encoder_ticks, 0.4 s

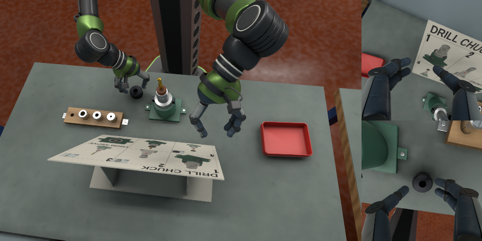R joints -39 17 63 41 -80 81, 416 147 55, 3 3 -100, 64 -77 0, 52, tips 0 -35 145, 12 35 147, -12 34 146. L joints 46 4 111 45 -89 84, 495 514 273, 41 29 -86, 65 -76 6, 44, tips 0 32 145, 12 -30 147, -12 -30 147. Torso joints 839. Base. Camera 681 542 762, -31 -22 -93, -52 85 -3
1600,2247,2760,2513,1133,2975,52,0,-35,145,12,35,147,-12,34,146,2567,2099,3311,2565,1037,3009,44,0,32,145,12,-30,147,-12,-30,147,839,0,0,2048

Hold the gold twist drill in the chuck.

1588,2134,3071,2531,1138,3023,54,0,-36,145,12,35,147,-12,34,146,2567,2100,3309,2564,1038,3009,45,0,32,145,12,-30,147,-12,-30,147,839,0,0,2048
